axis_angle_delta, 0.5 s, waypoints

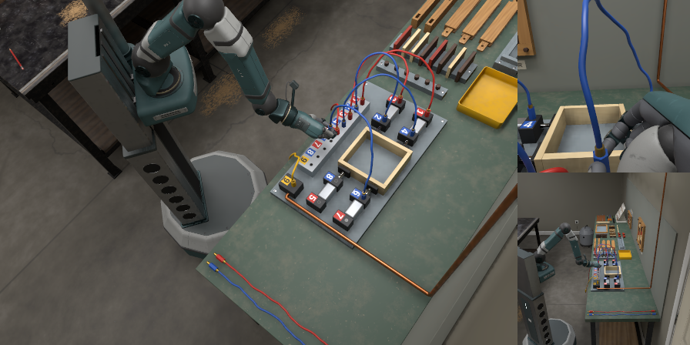R 540 -274 942, 70 12 -71, 28 -95 12, 3, tips 18 32 108, 18 56 110, 7 45 63. Base. Camera 326 -1014 2100, -3 50 -87, 96 -22 -16

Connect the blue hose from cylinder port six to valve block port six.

position: 0.1 -0.4 -3.1; rotation: 0.66 -0.55 -0.52 5.5; gripper: 0.0; thumb: 0.2 2.1 -1.5; index: 0.6 -2.4 -1.8; middle: 0.0 0.0 0.1
